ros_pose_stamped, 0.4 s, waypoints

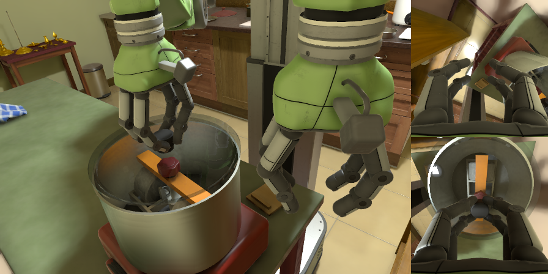R 563 93 301, 0 0 -100, 99 -11 0, 8, tips 19 -11 146, 18 13 145, -18 15 146, -18 -13 145. L 566 330 311, 0 0 -100, 49 -87 0, 33, tips 19 24 147, 18 -24 147, -18 -24 147, -18 24 147. Base. Camera 801 393 535, -63 -56 -54, -61 78 -10
right_pose: {position: {x: 0.5628, y: 0.0934, z: 0.3013}, orientation: {x: -0.744, y: -0.669, z: 0.001, w: 0.001}}
right_gripper: {position: 0.0080}
right_thumb: {thumb_x: 0.0189, thumb_y: -0.0109, thumb_z: 0.1460}
right_index: {index_x: 0.0184, index_y: 0.0131, index_z: 0.1453}
right_middle: {middle_x: -0.0184, middle_y: 0.0146, middle_z: 0.1458}
right_ring: {ring_x: -0.0184, ring_y: -0.0133, ring_z: 0.1455}
left_pose: {position: {x: 0.5665, y: 0.3301, z: 0.3112}, orientation: {x: 0.967, y: 0.255, z: -0.001, w: 0.001}}
left_gripper: {position: 0.0325}
left_thumb: {thumb_x: 0.0186, thumb_y: 0.0243, thumb_z: 0.1465}
left_index: {index_x: 0.0184, index_y: -0.0242, index_z: 0.1468}
left_middle: {middle_x: -0.0184, middle_y: -0.0245, middle_z: 0.1465}
left_ring: {ring_x: -0.0184, ring_y: 0.0242, ring_z: 0.1465}
base: {forward: 0.0000, left: 0.0000, turn_left: 0.000}

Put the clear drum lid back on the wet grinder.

right_pose: {position: {x: 0.5634, y: 0.0934, z: 0.2923}, orientation: {x: -0.744, y: -0.669, z: 0.001, w: 0.002}}
right_gripper: {position: 0.0000}
right_thumb: {thumb_x: 0.0180, thumb_y: -0.0014, thumb_z: 0.1417}
right_index: {index_x: 0.0194, index_y: -0.0007, index_z: 0.1387}
right_middle: {middle_x: -0.0174, middle_y: -0.0002, middle_z: 0.1390}
right_ring: {ring_x: -0.0174, ring_y: -0.0003, ring_z: 0.1395}
left_pose: {position: {x: 0.5663, y: 0.3301, z: 0.3113}, orientation: {x: 0.967, y: 0.255, z: 0.000, w: 0.001}}
left_gripper: {position: 0.0332}
left_thumb: {thumb_x: 0.0185, thumb_y: 0.0244, thumb_z: 0.1464}
left_index: {index_x: 0.0184, index_y: -0.0247, index_z: 0.1465}
left_middle: {middle_x: -0.0184, middle_y: -0.0242, middle_z: 0.1464}
left_ring: {ring_x: -0.0184, ring_y: 0.0239, ring_z: 0.1465}
base: {forward: 0.0001, left: 0.0000, turn_left: 0.000}
